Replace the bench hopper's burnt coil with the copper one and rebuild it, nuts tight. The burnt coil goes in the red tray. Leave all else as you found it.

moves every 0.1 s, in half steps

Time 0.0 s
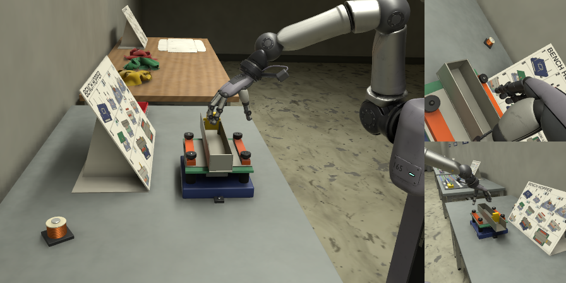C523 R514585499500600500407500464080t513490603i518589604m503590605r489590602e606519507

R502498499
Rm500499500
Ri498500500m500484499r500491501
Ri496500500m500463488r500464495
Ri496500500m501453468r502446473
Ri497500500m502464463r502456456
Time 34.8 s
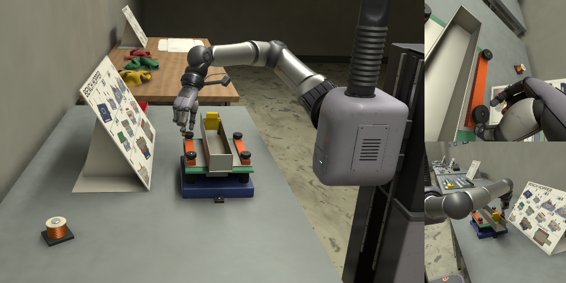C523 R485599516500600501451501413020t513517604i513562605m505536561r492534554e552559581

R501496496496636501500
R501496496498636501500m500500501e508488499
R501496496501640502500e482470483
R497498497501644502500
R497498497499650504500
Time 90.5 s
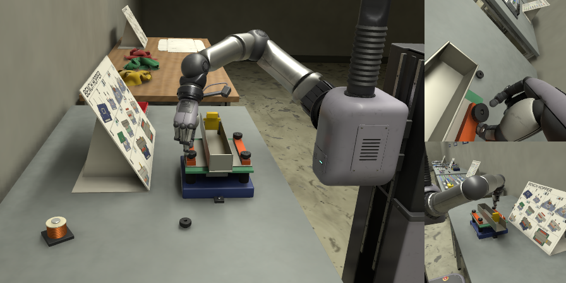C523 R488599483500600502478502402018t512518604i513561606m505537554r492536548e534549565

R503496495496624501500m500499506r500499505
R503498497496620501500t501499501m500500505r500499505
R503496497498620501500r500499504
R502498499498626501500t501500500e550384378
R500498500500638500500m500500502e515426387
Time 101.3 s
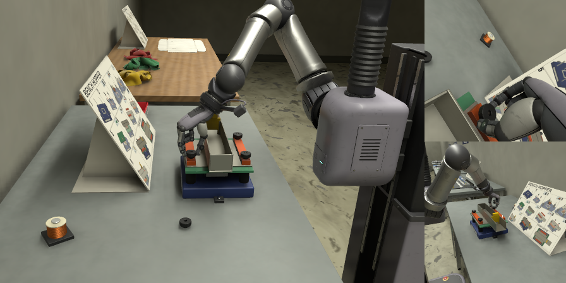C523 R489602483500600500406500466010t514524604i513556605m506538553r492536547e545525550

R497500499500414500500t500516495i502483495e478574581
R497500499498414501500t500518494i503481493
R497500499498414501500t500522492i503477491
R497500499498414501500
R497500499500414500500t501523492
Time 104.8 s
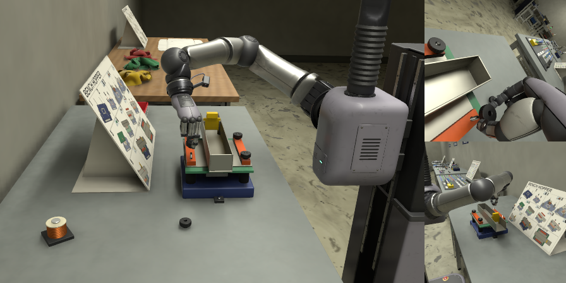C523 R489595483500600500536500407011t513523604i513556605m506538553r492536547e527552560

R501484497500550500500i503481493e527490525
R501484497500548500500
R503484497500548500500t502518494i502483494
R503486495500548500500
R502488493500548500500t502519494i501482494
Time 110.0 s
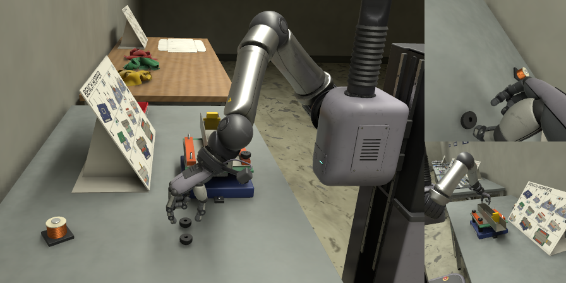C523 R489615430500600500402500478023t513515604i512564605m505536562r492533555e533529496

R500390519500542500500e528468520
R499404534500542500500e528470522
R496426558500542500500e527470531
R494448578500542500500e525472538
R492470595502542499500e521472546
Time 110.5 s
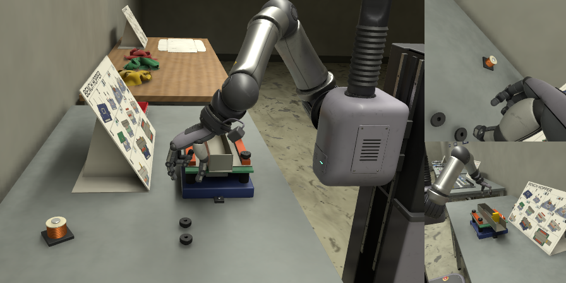C523 R488594439500600500401500511023t513515604i512564605m505537562r492533555e539523502

R492486602502540499500e518476549
R492494591502532499500e514482544
R495500569500524500500e509488535
R497500541
hold
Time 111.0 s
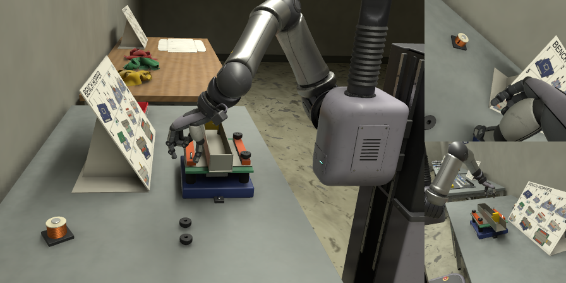C523 R487592456500600500405500533023t513515604i512564605m505537562r492533555e541519511

R500500506502502499500
hold
hold
hold
hold
B499500500
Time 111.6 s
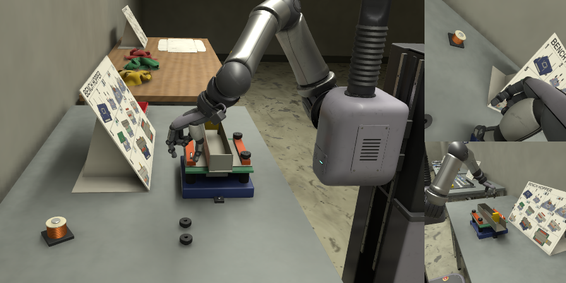C523 R487592457500600500406500534023t513515604i512564605m505537562r492533555e541519511

B491499500
B476498501
B461496502
B451495503
B448494503
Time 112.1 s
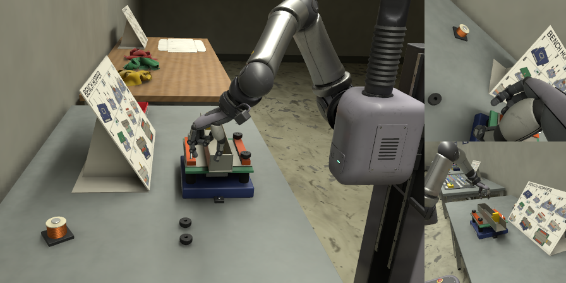C523 R501592459500600500406500533023t513515604i512564605m505537562r492533555e556519513

B452495502
B462496502
B478498501
hold
hold
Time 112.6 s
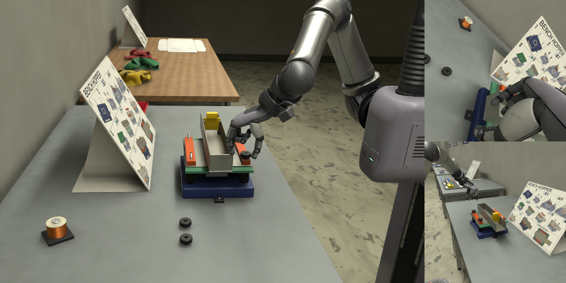C523 R518592461500600500405500533023t513515604i512564605m505537562r492533555e572519516

hold
hold
hold
hold
hold
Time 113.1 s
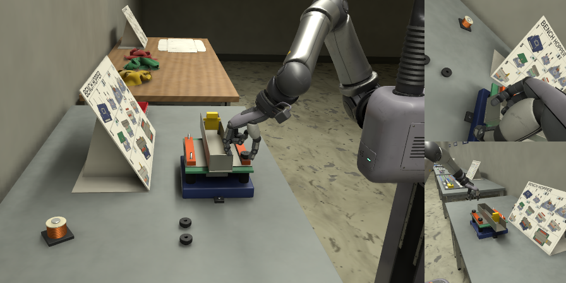C523 R517592461500600500405500533023t513515604i512564605m505537562r492533555e571519516

R501500504500506500500t500502500i500498500
R504498511500514500500t500507499i501493499m500500499
R507498521500524500500t500502500i500498500m499500500
R508498529500532500500t500509499i501492499m500500499r500500499
R509500535500540500500t500498501i500502501m500500501r500501500
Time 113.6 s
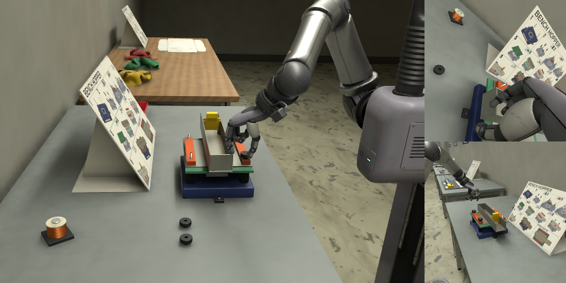C523 R518592464500600500410500543016t513519604i513560605m505536562r492534555e573518515

R511500539500544500500
R511498539500546500500r500500501e507496496
R511498540500546500500e505498496
R511498540500546500500e503498497
R509498541502546499500e505498496
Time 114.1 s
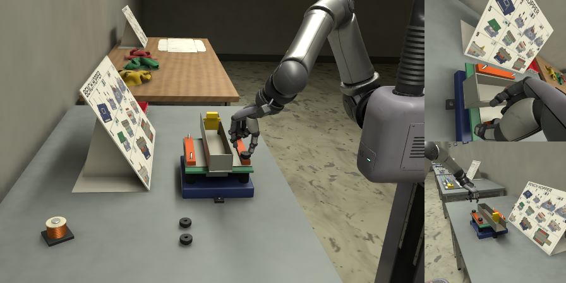C523 R520592473500600500428500570019t513517605i513562606m505536563r492534556e575517515

R511498539502544499500e503498497
R511498539502546499500e503500497
R511502539500546500500e501500497
R510504537500546500500e499502496
R508508531500544500500e496504493
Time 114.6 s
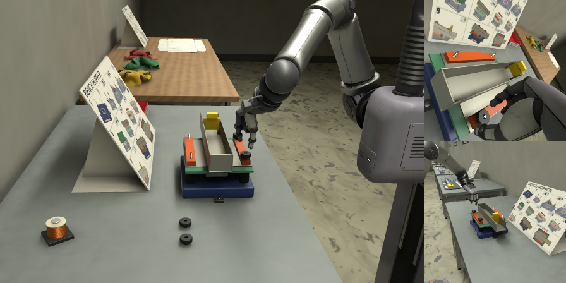C523 R522592481500600500455500589019t513517605i513562606m505536563r492534556e575517514

R506512525500540500500e493506492
R506526523502528499500e489506493
R507540521500516500500e488508496
R505550515e485510494
R503552508500502500500e484512490
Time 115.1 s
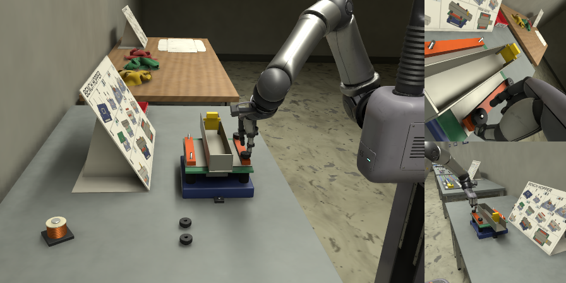C523 R523598486500600500473500596019t513517605i513562606m505536563r492534556e573518513

R501536502
hold
R502506499
hold
hold
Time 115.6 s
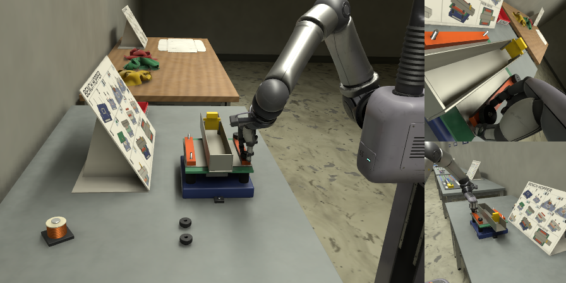C523 R523603486500600500473500596019t513517605i513562606m505536563r492534556e572520512

hold
R501498497500498500500t500507500i500494500
R502498499500494500500
R502498499500488500500t500504499
R503498501500474500500t501512497i501489497m500500499r500500499
R503498503500438500500t501519494i502482494m500500497r500500497e519482538
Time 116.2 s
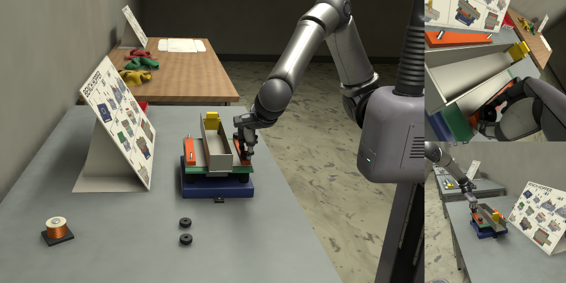C523 R523603486500600500464500593011t513522605i513555605m505536562r492534555e573519512

R503498503500398500500t502521493i503481493
R501498504500368500500t501524492i503479492m500500497e528480602
R501498504500354500500m500500497r500500498e509500640
R499498504500350500500t500523492i503481493r500500498e499520663
R499498503498350501500t499520493i503483494m500500497r500500498
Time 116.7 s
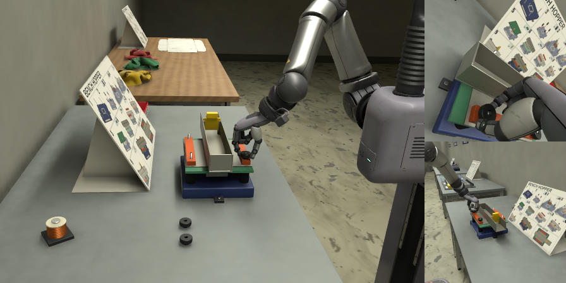C523 R523603486501600500407501536010t515523605i513554605m505537558r492534552e576517534

R501498502499356503500t498518494i503486495r500500498
R500498500499362503500t497515495i502488496m500500497r500500498e491568644
R498498501499370503500t497514496r500500498e479590633
R496498501499378503500t498514496i502484495m500500498r500501498
R496498501499386503500t499518494i503480493m500501498e466610594
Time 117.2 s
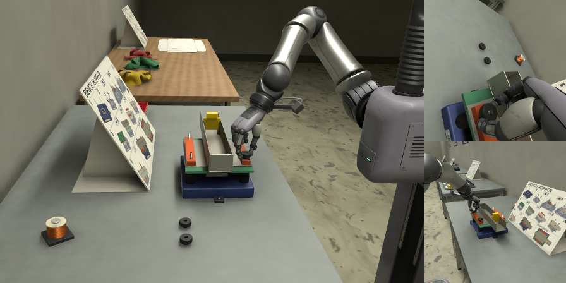C523 R523603486501600501424501435010t514524604i513556605m505537554r492534549e573531562

R496498499498388501500r500501499
R496498499498386501500r500501499
R496498499498380501500t499517494
R497498499498368501500
R497500497499358498500
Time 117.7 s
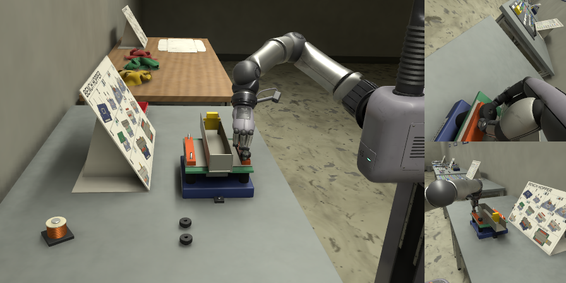C523 R523603486499600502499502400010t514525604i512556605m505538553r492536547e563551571

R499498496497350499500e420550436
R499498498497348497500t499518494i504479493r499501499
R502498499497348497500
R504498501499370496500
R504498501499416498500
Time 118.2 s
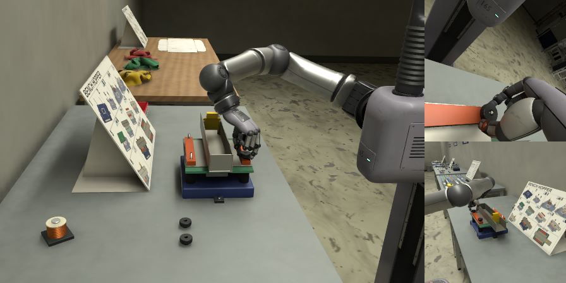C523 R523603486499600500581501442009t512525604i514557606m505538553r491537547e548558555

hold
hold
Rt503517494i501481493
hold
Rt504513496i501486495
R502498499500510500500t501505499i501495499
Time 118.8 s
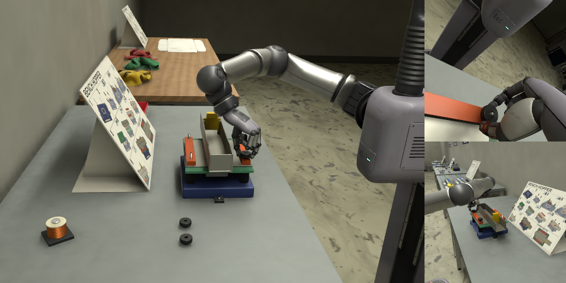C523 R523603486500600500590500456010t509524604i513556605m505538553r491537546e546558551

R501498497500524500500t501500500i501501500
R502494499500564500500t500499500i501502500e524498547
R504488501500606500500t500497500i501503500
R506482500500636500500t500496500i500504500
R511478501500650500500t502495500i499504500m500499504r500498503e583470592
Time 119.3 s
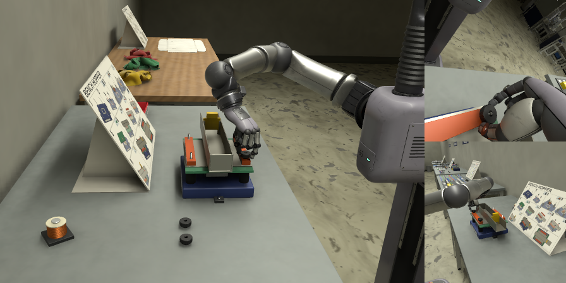C523 R523602487500600501557501418015t509521604i515560605m505538553r491537546e553556562

R509482497498650501500t503496500m500500505r501497505e585464577
R507488496498646501500i499500500m500500505r501498506
R504492494496636501500i499499500m500500505r500499505
R503496495496626499500t501500500m500499504r500500504
R503496497496618501500m500499503
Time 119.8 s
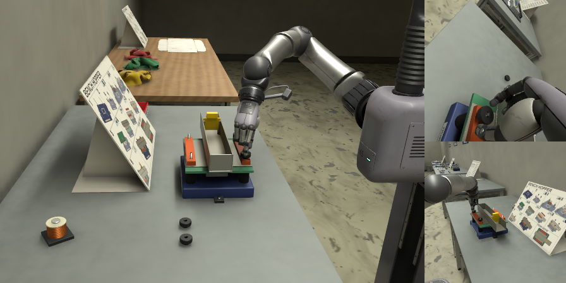C523 R524600486500600501459501409019t512517604i513562605m505537560r491534554e568544571

R501498497498616501500m500500502
R502498499498616501500r500500501
R500498500498620501500e536404398
R500498500500632500500e498444406
R497498499498644501500e475462394
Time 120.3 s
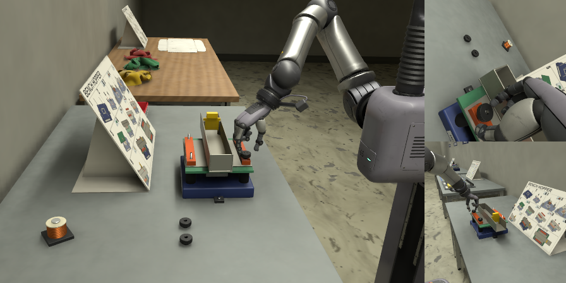C523 R525600487501600501404501471019t512517604i513561605m505537562r492534555e577523554

R497498497499654503500
R499500496501656504500e477470354
R498508494501656502500
R498514494501654502500e463510365
R495518497500654500500e463522375
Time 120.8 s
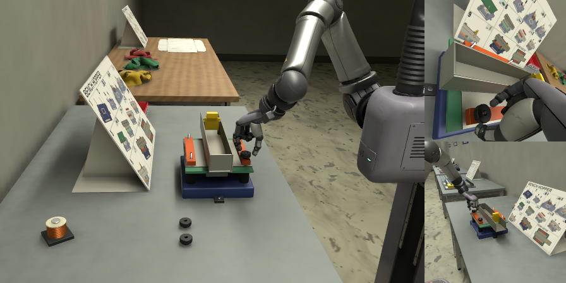C523 R524601487500600499432501573019t512517604i513561605m505537562r492534555e571518527

R497516497502636499500
R499510496502590499500
hold
hold
hold
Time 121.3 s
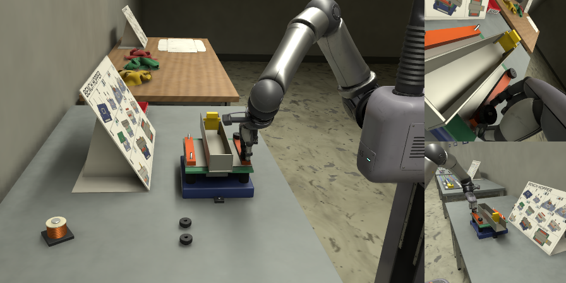C523 R523603486500600500487500599019t512517604i513561605m505537562r492534555e567522514

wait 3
R500498500
hold
hold
R500500500500498500500t500504500i499495500
R500500500500494500500
R503498501500488500500t500504500i500494500
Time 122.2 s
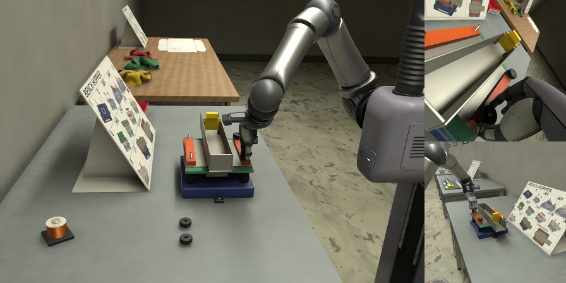C523 R523603486500600500486500599015t512520604i512558606m505537562r492534555e567522514

R504498501500474500500t500501501
R503498503500436500500t501512497i502487496m500500499r500500499e520482535
R503498503498394501500t503528490i505473488m500500497r500500498
R503498503498364501500t504538481i507465479e532476597
R501498504500350500500t504535483i507469482m500500497r500500497
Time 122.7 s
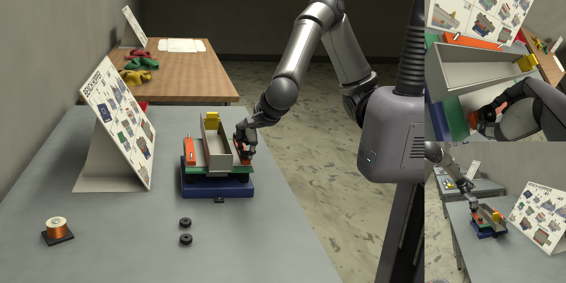C523 R523603487501600499439501579010t514521604i513553604m506537560r492534554e571518522

R501498502501346502500t503535484i507469484m500500497e523504638
R501498502501344502500t501531486i505472486r500500498
R501498502500346500500t499527489i504476489m500500497r500500498
R499498503500350500500t498521493i504480492r500500498e500568654
R498498501498360501500t497514496i501486495m500500498r500500498
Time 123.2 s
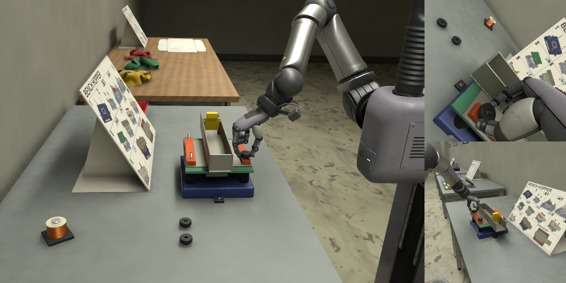C523 R523603487501600501402501481010t514523604i516554605m506537556r492534550e574523552

R498498501499374503500t498512497i499486496m500500498r500501498e478600619
R498500501499382503500t500513496i498484494m500500498r500501498
R498500501498386501500t500516495i502480493
R496500501498386501500t500515496i503482494m500501499r500501499
R496500501497382499500m500501499r500501499
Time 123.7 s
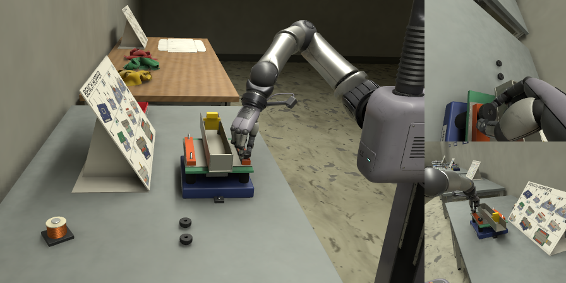C523 R523603486500600501445501417010t514523604i512555605m506537554r492535548e568544570

R498500501497370499500
R497500499499360498500e426570468
R499500498497350499500t498514496r500501499
R501500497497346499500
R503500501497344497500
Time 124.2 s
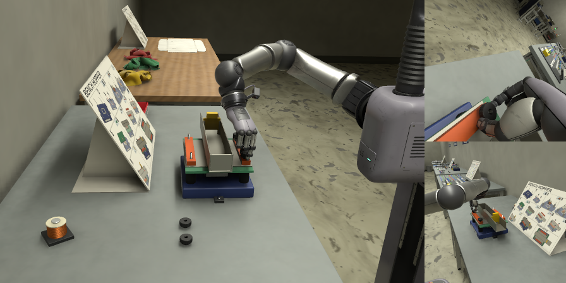C523 R523603486499600501547502412010t514524604i513557606m506538553r492536547e554557564

R505500503499362496500
R503498503499408496500t499512496
R503498503501454497500
hold
R501500502
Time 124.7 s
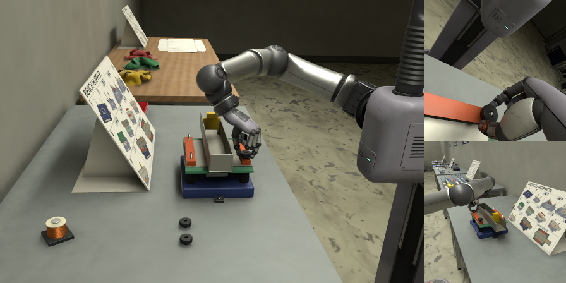C523 R523603486500600500590500456011t511523604i513556605m506538553r492537546e546558551

hold
R502498499500500500500
hold
Rt503513496i502483494
hold
R502498499500500500500
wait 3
Rt504514496i503484495
R500498500500506500500t502508498i501491498
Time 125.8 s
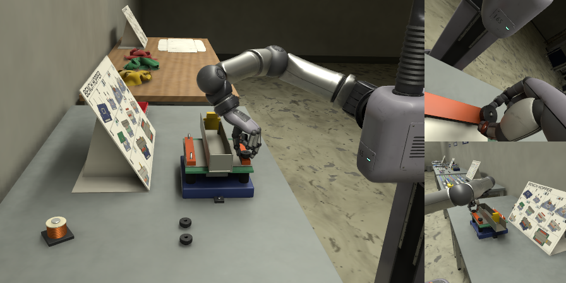C523 R523603486500600499590500457011t511522604i513555605m506538553r492537546e546558551

R498498501502516499500t500501500i500499500
R499496503502544499500t500499500i500501500
R501492502503586501500t500497500i500502500
R504488501501622502500t500496500i500502500
R506480500501644502500t500496500i500502499e578474596
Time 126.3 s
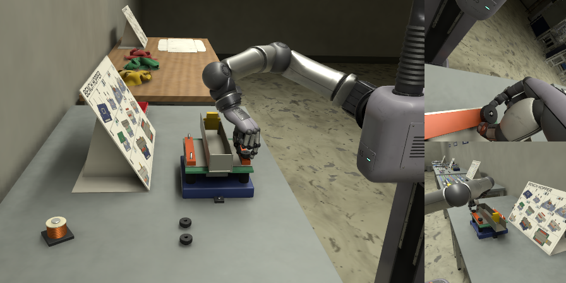C523 R523602487500600501573501432015t511521604i513559606m506538553r492537546e551556559

R508480499498652501500t500497500i500501499
R508484497496650501500i500501499
R505490496496642501500
R504494494496630501500e569426511
R504496494496622499500t501500500m500499504r500498503e564402477
